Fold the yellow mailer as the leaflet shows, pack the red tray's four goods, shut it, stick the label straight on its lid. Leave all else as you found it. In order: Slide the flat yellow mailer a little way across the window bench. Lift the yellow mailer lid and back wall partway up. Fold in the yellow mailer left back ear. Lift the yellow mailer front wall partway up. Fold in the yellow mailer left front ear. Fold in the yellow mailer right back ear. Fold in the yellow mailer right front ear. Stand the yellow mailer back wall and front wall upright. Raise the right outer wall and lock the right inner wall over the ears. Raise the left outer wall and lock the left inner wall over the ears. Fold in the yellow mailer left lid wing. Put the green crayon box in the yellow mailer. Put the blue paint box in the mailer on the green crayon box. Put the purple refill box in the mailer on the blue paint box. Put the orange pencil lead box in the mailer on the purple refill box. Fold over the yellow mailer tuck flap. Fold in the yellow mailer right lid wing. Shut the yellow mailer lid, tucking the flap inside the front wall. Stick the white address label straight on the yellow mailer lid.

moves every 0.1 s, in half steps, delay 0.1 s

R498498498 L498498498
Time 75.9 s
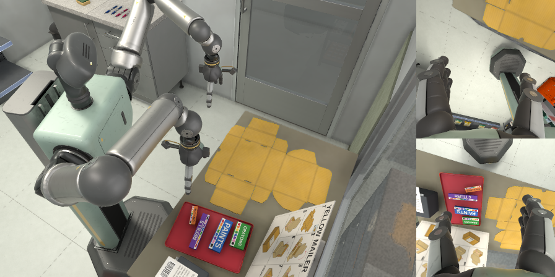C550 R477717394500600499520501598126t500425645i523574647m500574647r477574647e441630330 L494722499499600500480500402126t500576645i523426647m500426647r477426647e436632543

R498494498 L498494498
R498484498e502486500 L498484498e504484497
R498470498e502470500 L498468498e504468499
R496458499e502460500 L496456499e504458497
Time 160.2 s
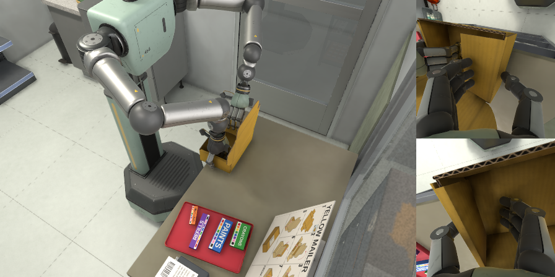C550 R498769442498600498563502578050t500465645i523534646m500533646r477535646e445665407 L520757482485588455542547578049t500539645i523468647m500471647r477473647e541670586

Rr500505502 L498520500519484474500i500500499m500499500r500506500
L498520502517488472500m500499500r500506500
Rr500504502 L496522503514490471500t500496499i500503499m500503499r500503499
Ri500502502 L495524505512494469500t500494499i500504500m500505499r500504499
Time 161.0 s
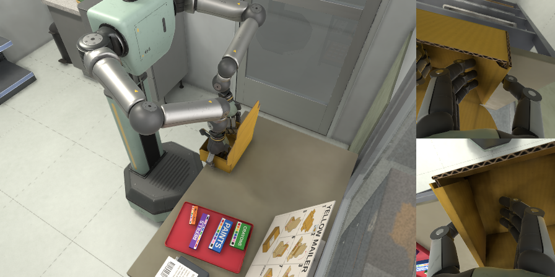C550 R498769443499600498563502578052t500465645i523533647m500534647r477534647e445665407 L520765483531591473543512590038t500533644i523474646m500477646r477480646e540670559

Rm500506501r500503501 L495514507502504479500t500497500i500503500r500503500
L497510507501502485500t500497500i500503500m500503500r500504500
Rm500505501 Lt500496500i500504500m500504500
L499506504502500498500t500495499i500504500m500504500r500504499
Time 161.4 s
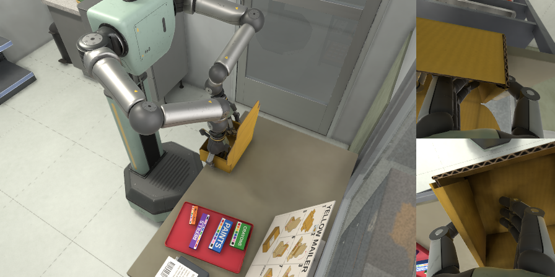C550 R498769443499600498562502578052t500465645i523533647m500534647r477534647e445665407 L520766484542586472545507589032t500529644i523477646m500480646r477483646e537671551

Rr500502501 Lt500494499i500505500m500505500r500505499
Ri500504501 Lt500494499i500505500m500505500r500506499
Rt500501500m500504501 Lt500494499i500505499m500505499r500506499
Lt500494499i500506499m500506499r500507499
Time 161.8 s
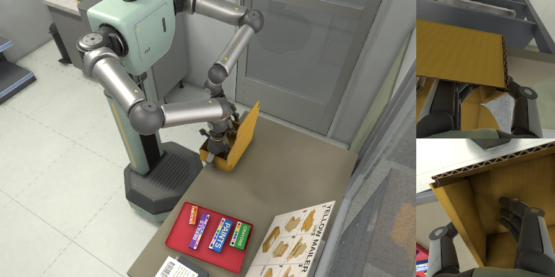C550 R498769443499600498562502578052t500465645i523533647m500534647r477534647e445665407 L520767484543586472545506589022t500524643i523481646m500483646r477486646e537672550

Lt500493498i500506498m500507498r500508498
Rr500501501 L501502504496504503500t500492498i500507499m500507498r500508498
L502500508491510506500m500508498r500509497
L502496512487512509500t500490497i500507498
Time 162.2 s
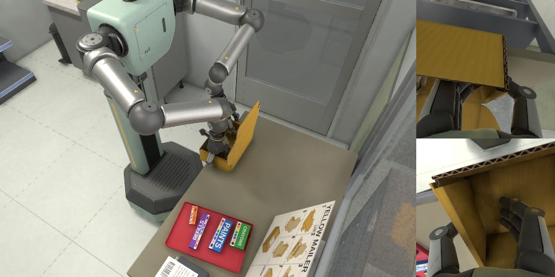C550 R498769443499600499562502578052t500465645i523533646m500534647r477534647e445665407 L520767484541586470547508588019t500522643i523483646m500485646r477487647e537672552

Rm500503501 L502496512485514509500t500490497i500508498m500508498r500509497
Rt500500501m500503502 L502496510485514507500t500490497i500509497m500510497r500510497
Rm500502502r500500502 L502496508487512507500t500489497i500511496m500511496r500512496
L501496504495506503500t500489496i500513495m500512495r500513495
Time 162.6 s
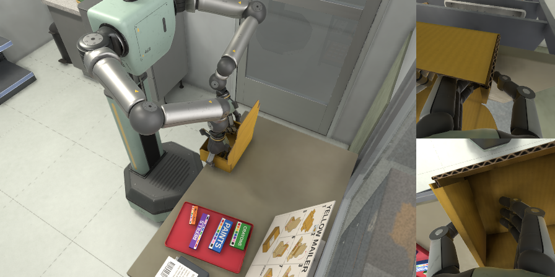C550 R498769443499600499562502578052t500465645i523533646m500534647r477534647e445665407 L520767485533584458554520582017t500520643i523482647m500485647r477487647e541671567

L498498500507498496500t500488496i500514495m500513495r500514495
Ri500505501r500500501 L497500496518492490500t500487496m500513496r500514495
Rt500501499m500502501r500500501 L497502496522490489500t500486495r500513495
L497502496518490490500t500485494i500509497m500511496r500513495
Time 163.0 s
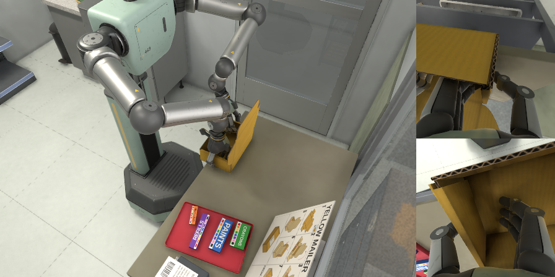C550 R498769443499600498562502578052t500465646i523533647m500534647r477534647e445665407 L520767485538586464553512584012t500519643i523488646m500489646r477491646e540671563

Rr500499501 Lt500483493
Rm500501501 L500502502504498499500
L500502502t500481492
Lt500480491i500508497m500510496r500512495
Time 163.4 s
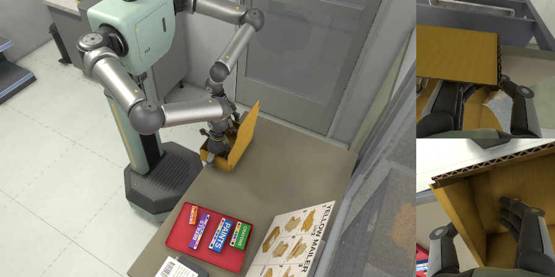C550 R498769443499600498562502578051t500465645i523533647m500534647r477534647e445665407 L520767485542586471550505586010t500519643i523490645m500491646r477492646e538672553

Rm500501501
Rr500498500 Lt500478490i500509497m500511495r500514494
Rt500501500m500500501
Lt500477489m500511495r500515493
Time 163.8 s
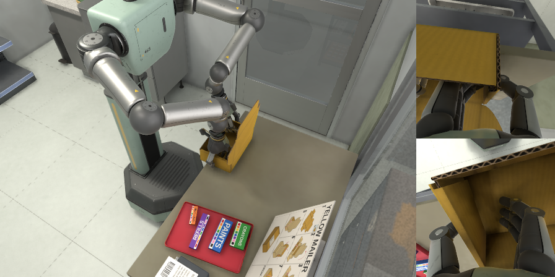C550 R498769443499600498562502578051t500465645i523533647m500534647r477534647e445665407 L520767485542586471550505586007t500517643i523492645m500493645r477493646e538672553

hold
Lt500477488i500506498m500510496r500516493
Rr500498501
R493494495495498505500m500500501 Lt500476488m500511496
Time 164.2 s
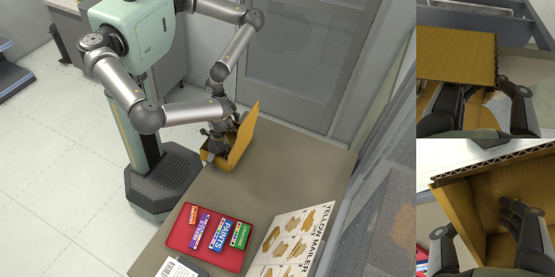C550 R498769443499600499562502578051t500465645i523533646m500534646r477534646e445665407 L520767485542586471551504586004t500516643i523494644m500494645r477494646e538672553

R493450493495490505500t500502500e509460502 Lt500475487i500507497r500517492
R499410496496484501500t500501500i500501500m500499500r500499500e506420501 L507500493t500474486i500508496m500513494e500500502
R498396500498482498500i500497499r500501499e500406500 L518500488e503494504
R509414502503486495500t500499500i500496499m500499499e487434495 L527500484t500474485i500510495r500518491e503492505
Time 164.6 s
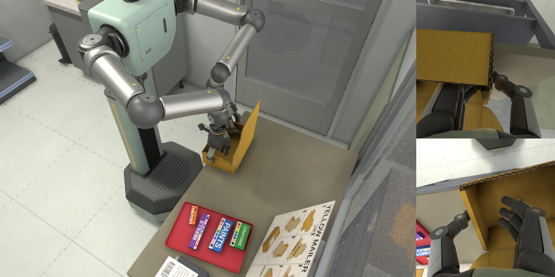C550 R498756442498600497555504583050t500466645i523537647m500534647r477532647e445656406 L521767484541587471551504586003t500515643i523493645m500494645r477495646e538672553

R525446503512492487500e474472485 L531500482498502500500e504492511
R536476505518498480500 L531500482
R542488504524500475500 L531498482
R544492503525500473500 L531498482
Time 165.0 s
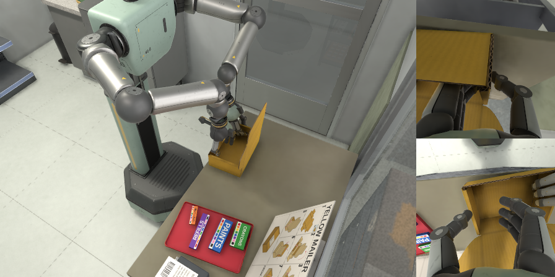C550 R504746443510599507550489586050t500465645i523533647m500533646r477533646e439648403 L528767480541586471551505586003t500515643i523493645m500494645r477495646e538670555

R544492505523502473500 L529498482500502500500
R546492507523502473500 L520498488
R544494507525500473500 L507498496
R534496505518500478500
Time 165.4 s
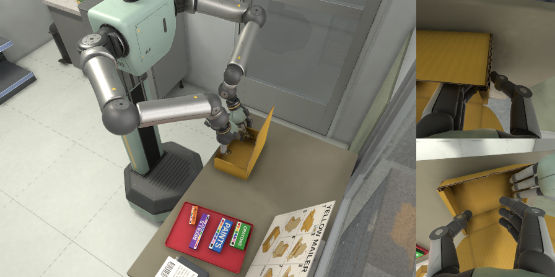C550 R515744444529592525546463581050t500465645i523533647m500533646r477533646e430653398 L534767476540587470552505585003t500515643i523493645m500494645r477495646e539670555

R513498502508502490500
L498500502
R498498502
hold
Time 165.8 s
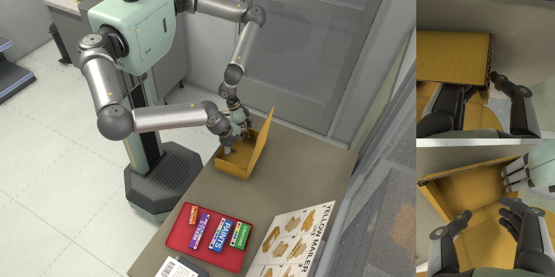C550 R518744445536588531544455578050t500465645i523533647m500533646r477533646e426657396 L534767476540586470552505585003t500515643i523493645m500494645r477495646e539670555

hold
hold
L499500504
L499500506
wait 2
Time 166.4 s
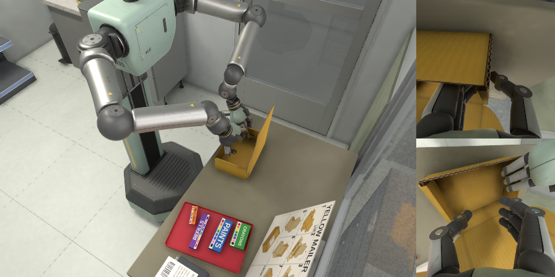C550 R518744445536588530544455578050t500465645i523533647m500533646r477533646e426657396 L534767477541586470552505585003t500515642i523493645m500494645r477495646e539670556

hold
R507498513510498488500t500503500i500497500m500497500r500498500 Lt500477488i500510497r500517492
R515496522522496477500t500506500i500494500m500495500r500494500 Lt500482492i500507498m500510496r500514494
R515494524525496474500t500509500i500495500r500491500e465534491 Lt500487495i500504499m500507498r500511495
R517492523525498473500t500505500i500495500m500495500r500495500e466534493 Lt500489496i500503499m500506498r500510496
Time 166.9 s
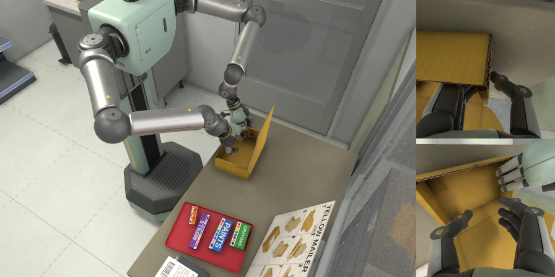C550 R520744447542582538539446575046t500467645i523531647m500531647r477531646e422661395 L534767477541586470552505585003t500515643i523492646m500494646r477495646e539670556

R517494525527498472500t500505500i500495500m500495500r500495500e471542496 L498500502t500491496i500501499m500504498r500509496
R517496525527498472500t500504500i500495500m500495500e475544499 Lt500492497i500501500r500508497
R517496525525498473500i500499500m500499500r500499500 Lt500493498i500501500m500503499r500507497
R517496525525496473500t500501500i500499500m500499500r500499500 Lt500494498i500501500
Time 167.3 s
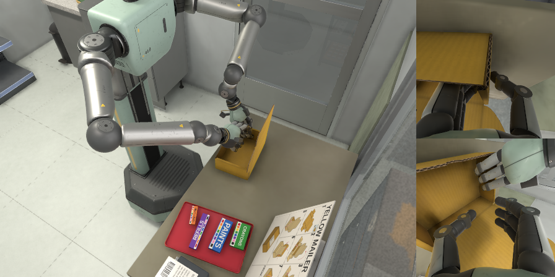C550 R524742453556563554524426562033t500474645i523525647m500525646r477524646e415669394 L534767477541586470552505585005t500516643i523491646m500493646r477495646e539670556

R518494527527496472500t500502500i500499500m500499500 Lt500495498m500503499
R518496527527498472500t500505499i500497500m500497500r500497500 Lr500506497
R520498529525498473500t500501500i500499500m500499500r500499500 Li500501500
R525498532524498475500t500499500 Li500500499m500502499
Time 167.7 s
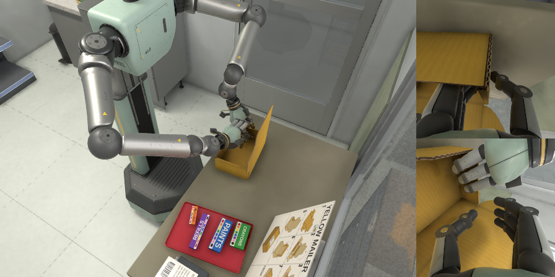C550 R529741458565538565506412546029t500476645i523523647m500523646r477523646e413679395 L534767477541586470552505585006t500516643i523491646m500493646r477495646e539670556

R539506543515498483500
R552516555508500490500 Li500499500
R549522553 Li500500501
R539528541
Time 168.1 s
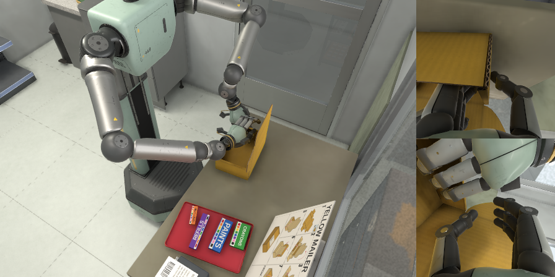C550 R537742467568521570493407535029t500476645i523523647m500523646r477522646e420690401 L534767477541587470552505585006t500516643i523491646m500493646r477495646e539670556

R520530520e533516522 Lt500496499i500503499
R503534505
R496532499
R492538500
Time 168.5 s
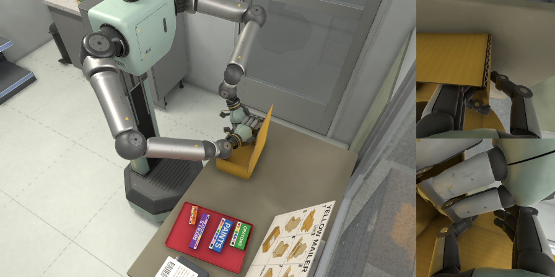C550 R543748472569520570492407535027t500478644i523523647m500523646r477522646e427695406 L534767477541586470552505585006t500516643i523491646m500493646r477495646e539670556

R492532502t500492503
Rt500486504
Rt500481506
Rt500478506
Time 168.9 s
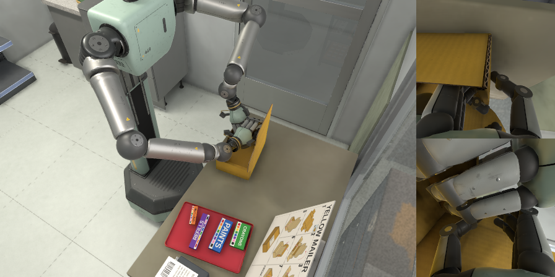C550 R543751472569519570491407535016t500489640i523523647m500523646r477522646e427697407 L534767477541586470552505585006t500516643i523491646m500493646r477495646e539670556

Rt500475506
Rt500473506
Rt500470506 Lt500494498r500506498
Rt500469506
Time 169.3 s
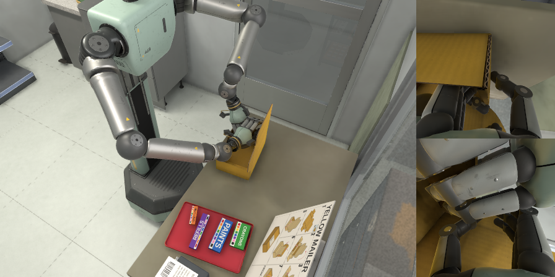C550 R543751472569519570491407535018t500487641i523523647m500523646r477522646e427697407 L534767477541586470552505585006t500516643i523491646m500493646r477495646e539670556

R493522504t500467506
Rt500466505
Rt500465505
R492518502t500463504m500501500r500501500 Lt500496499i500502500r500504498
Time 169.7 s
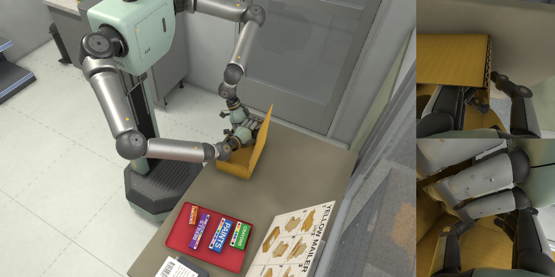C550 R543750472569519570490407535021t500484642i523523647m500523646r477522646e427696407 L534767477541586470552505585006t500516643i523491646m500493646r477495647e539670556

R492488500t500458503i500504500m500504500r500505500 Lt500499500i500501500m500501500r500501500
R491456498t500454500i500508500m500508500r500508500 Lt500501500i500499500m500499500r500499500
R491436494t500457497i500509500m500509500r500509500
R485432487498500502500t500470495 Lt500501500i500499500m500499500r500499500
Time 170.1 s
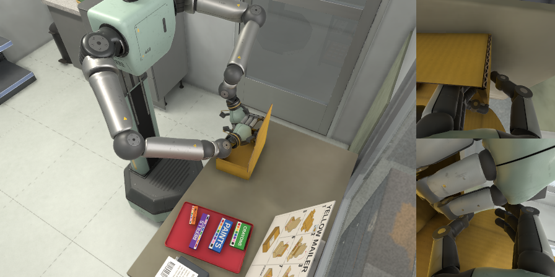C550 R542745472569520570492407535047t500462646i523526647m500526647r477527646e425693405 L534767477540587470552505585007t500517643i523490647m500492646r477494647e539670556

R465452468496500503500t500496499e467456470 Lt500502500i500499500m500499500r500499500
R445482452493500507500t500521502 Lt500504500i500496500m500496500r500497500
R447496451488498513500t500527502i500501500 Lt500509501i500490500m500490500r500491500
R461502459481498518500t500522501 L498492502498500500500t500512501i500487500m500485500r500485500
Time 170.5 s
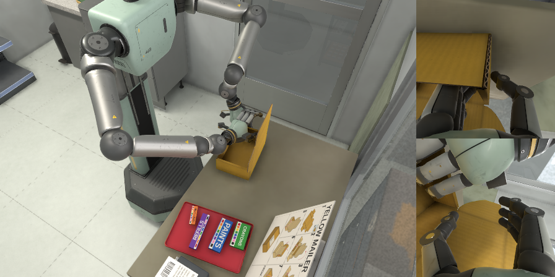C550 R535736465568525569496407538073t500442644i523532647m500533647r477533646e417684398 L534767477540587470552505585011t500519644i523489646m500490646r477492647e539670556

R475506468476500521500t500513499 L497468507493502507500t500513501i500486500m500484500r500481500
R483506475475500526500 L498442513491504514500t500514501i500487500m500486500r500483500
R484506479473498526500 L497434517489504515500t500514500i500487500m500487500r500485499e516460560
R483506475473498526500t500502500 L500436520486506513500t500513500i500488500m500488500r500487499
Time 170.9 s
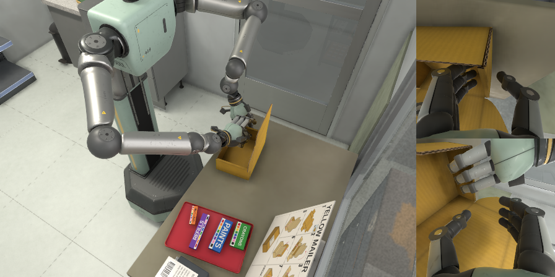C550 R529737457563546563510415552052t500464645i523533647m500533647r477533646e414674394 L533761478535587466553511584041t500532645i523473647m500473646r477474647e541666562

R481506475473500526500 L507448525484510509500t500513500i500488500m500488500r500488500
R481508475473500526500 L517462533481514506500t500512500i500489500m500489500r500489500
R483508477473500526500 L529474543478518500500t500507500
R485508478473500526500e545452511 L537486552476522493500t500503500
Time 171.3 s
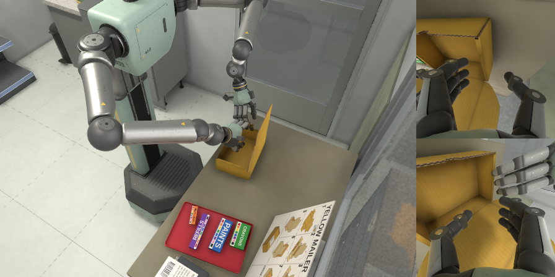C550 R524740450551569551524431568050t500465645i523533647m500533647r477533646e418665394 L535749483526585454557525578070t500547645i523459647m500459647r477459647e543661582

R485508476473500528500e552454516 L543492553475524489500t500499500
R483506477473500528500 L548492545473524489500
R481508475473500526500 L553488532473526489500t500498500e465510589
R483510475473500526500 L559482519473526487500t500498500e474502554
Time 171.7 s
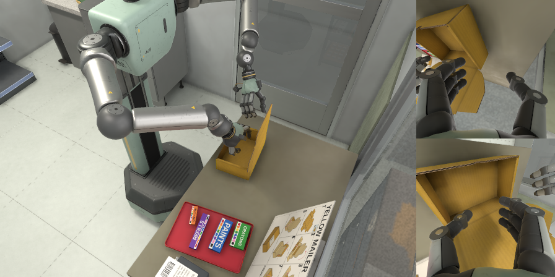C550 R521742444535587535537453580050t500465645i523533647m500533647r477533646e427655396 L544747493521573435571534562076t500549645i523455647m500456646r477455646e536665610

R482512473473500526500 L562482506473524487500
R482512473473500526500 L565482497473524489500
R483510477473500526500 L563484489473524489500
R483512477473500526500 L562486481473524489500
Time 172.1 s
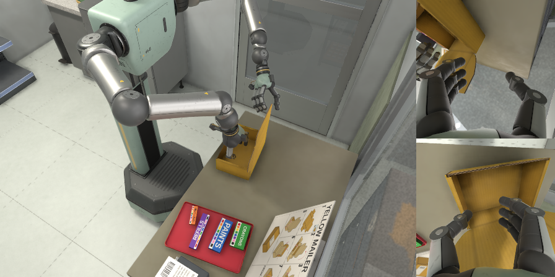C550 R517745438517597516543478587050t500466645i523533647m500533647r477533646e439649402 L558743495512557419584538539074t500548645i523455647m500455646r477455646e532666619

R484522479474500524500 L558492474473526489500
R486536482479500518500 L554496467473524489500
R489566488488500513500 L547500460473524489500
R493586495 L534502454475524489500
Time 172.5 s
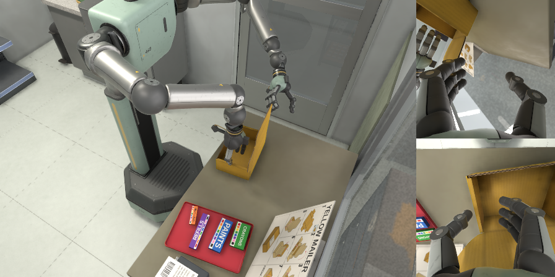C550 R514750432500600497545503589050t500466645i523533647m500533647r477533646e451648411 L572741489500538408592536515074t500547645i523455647m500455646r477455646e535672611

R493584497e519546514 L516502450473524489500
R496566499e515538513 L497502445473524487500
R496546501 L480504443473524489500
R496532503 L473502446478520490500
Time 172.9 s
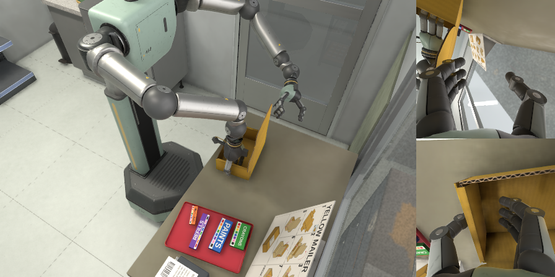C550 R513767431497600496545505589050t500466645i523533647m500533647r477533646e455657414 L576742478484520403595529490074t500547645i523455647m500455646r477455646e537683595

R496522499 L479502467487510495500
Rm500503501r500503501
R493520497496500503500i500504502m500504502r500504502 L502500498500500500500
Rr500505502 L502498498
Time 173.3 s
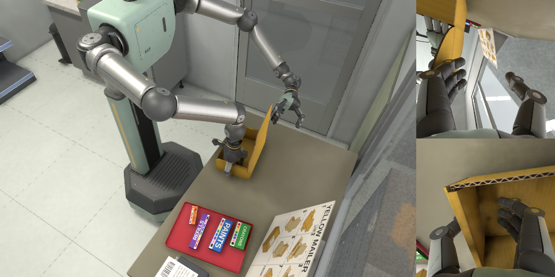C550 R513769432499600497545503589047t500466645i523531645m500530645r477530645e455659414 L572742471475510404595523478074t500547645i523455647m500455646r477455646e535690585

Ri500505502m500505502
Rr500506502
Ri500506502m500506502r500506502
Rr500507502 L500498498
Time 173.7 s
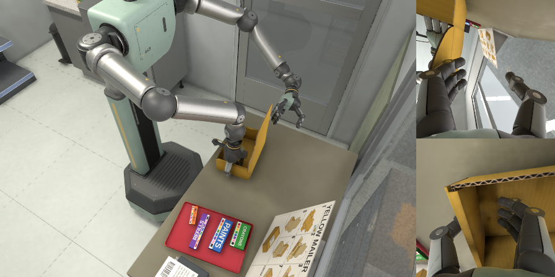C550 R513769432499600497545503589048t500465645i523531646m500531646r477531646e454659414 L572742471475510404595523478074t500547645i523455647m500455646r477455646e535690584

Ri500506502m500507502 L499498496
Ri500506502r500507502
Ri500507503m500507503r500508502
hold
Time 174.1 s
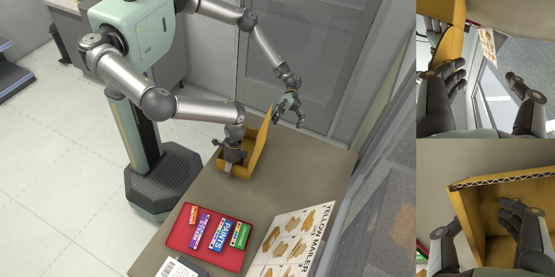C550 R513769432499600497545503589049t500465645i523532646m500532646r477531646e454659414 L572742470475510404595523478074t500547645i523455647m500455646r477455646e535690584

Rm500507502r500508502 Lm500501500r500501500
Rm500507502 L486498513500500498500t500497500i500504500m500504500r500504500
Ri500507502 L461496538499498494500t500495500i500505500m500505500r500505500
Rm500507502 L443496540499500494500i500505500m500505500r500505500e500476561
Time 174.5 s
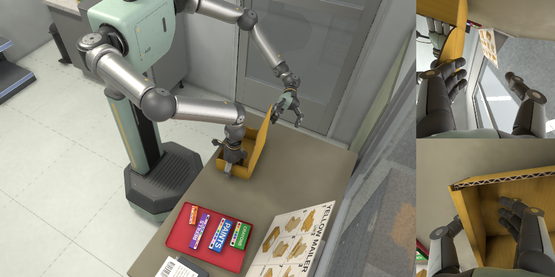C550 R513769432499600498545503589049t500465645i523532647m500532647r477533647e454659414 L570741472475510404595522478071t500546645i523457647m500457646r477457646e536690586

L433498524500506498500t500495500i500505500m500505500r500505500e501480536
Rm500508502 L434498495500510500500t500495500i500505500m500505500r500505500
L438498474500512500500t500495500i500505500m500505500r500505500
L445498462t500495500i500505500m500505500r500505500
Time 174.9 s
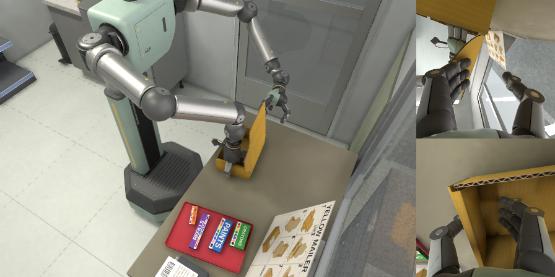C550 R513769432499600497545503589049t500465645i523532647m500532647r477533647e454659414 L556741476472511405595519474060t500541645i523467646m500463646r477463646e536685596

Ri500508502r500508501 L458498453498504500500t500495500i500504500m500505500r500505500
L470498453500504500500t500495500i500505500m500504500r500504501
L482498459t500495500i500505500m500505500r500503501
Rm500509501 L492498471t500495500i500505500m500504500
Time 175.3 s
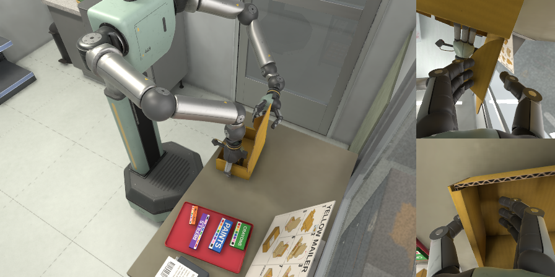C550 R513769432499600497545503589049t500465645i523532647m500532647r477533647e454659414 L548741468468510406593519470048t500536645i523472646m500469646r477471646e536686592

L496498482500498500500t500495500i500504500m500504500r500499500
L498498488t500495500i500504500m500504500
Rr500506501 L496498489t500495500i500504501m500504501
L496498491t500495500i500504501m500504501
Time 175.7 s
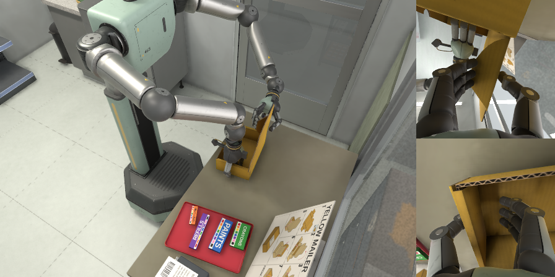C550 R513769431499600498545503589050t500465645i523533647m500533647r477534647e454659414 L547740464468510406594519470038t500530645i523477646m500474646r477470646e536687589

L498498492t500495500i500505500m500499500r500499501
Ri500507501 L498498492t500495500i500506500m500499500
Rr500505501 L496498493t500495500i500503500
Lt500495500i500500499
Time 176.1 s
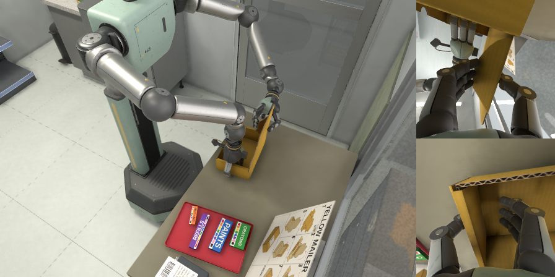C550 R513769431499600498545503589050t500465645i523533647m500533647r477534647e454659414 L546740463468510406594519471032t500525645i523482647m500475647r477469647e537687588

L497500495t500499500i500502500m500501500r500501500
Ri500507502 L497498495t500487495i500509497m500508498r500508498
Rr500505502 Lt500476489i500516494m500514495r500515496
Lt500470484i500518492m500517494r500517495
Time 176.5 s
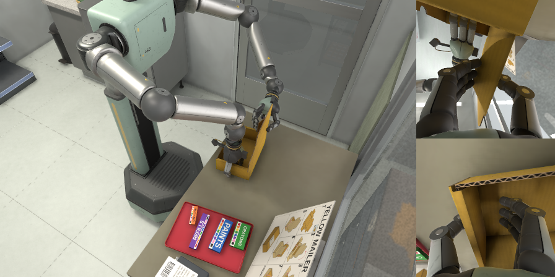C550 R513769431499600497545503589050t500465645i523533646m500533646r477534646e454659413 L546740462468510406594519471022t500519644i523485646m500479646r477473646e537687588

Rr500504502 Lt500477488i500514494r500514496
Rm500507501r500503501 Lt500482491i500512496m500511497r500515496
Rm500504501 Lt500483492m500511497
Rr500502501 Lm500511497
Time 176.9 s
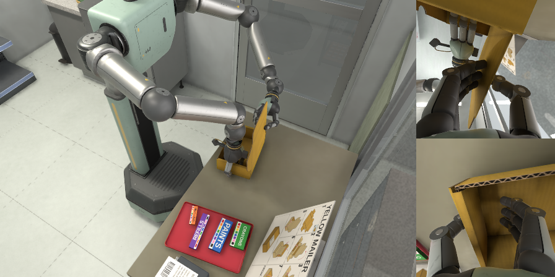C550 R514769432499600498545502589054t500465645i523534647m500537647r477535647e454659413 L546740462468510406594519471004t500509640i523494643m500487643r477481645e537687588

Ri500505501m500501501 Lt500482491
Rr500501501 L499500504t500491496i500505498m500505498r500506498
Rm500500501 L500502512500498502500t500500499i500499500m500499500r500499500
Ri500504502m500499501 L504502522500496502500
Rm500498501r500500501 L509504533500496500500t500500499m500499499r500499499
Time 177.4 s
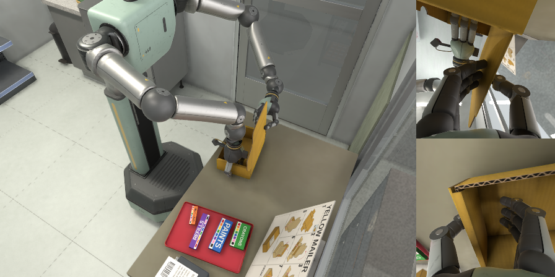C550 R514769432500600498545502589054t500465645i523534647m500537647r477535647e454659413 L546740463468510406594520471006t500511641i523494644m500487644r477480645e537686589

Rm500497501 L513504542500496500500i500499500m500499500
Rm500497501 L518506551t500500499i500498500m500498500r500499500e498490531
Rm500496501 L521506565504498499500t500504499i500493500m500494500r500496500
Rr500500501 L520506578508500498500t500512502i500484502m500489502r500490501
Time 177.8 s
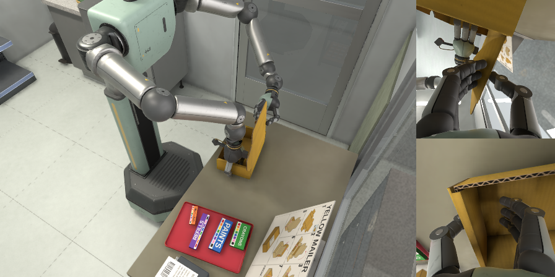C550 R514769432499600498545502589053t500465645i523533647m500536647r477534647e454659414 L549740471471510405594520473011t500514642i523492644m500485644r477478645e536685595

R493500497495498503500i500505501m500496501 L498502580515500495500t500516503i500480502m500486502r500488501
R497462496495496503500m500496501r500501500 L466504576527500493500t500514503m500490502r500492501
R502426500495494503500m500496500 L444502575533500491500t500509502i500491501
R502404502496494501500i500498499m500500499r500499499e501440504 L434502577535500489500t500505501m500497500r500500501
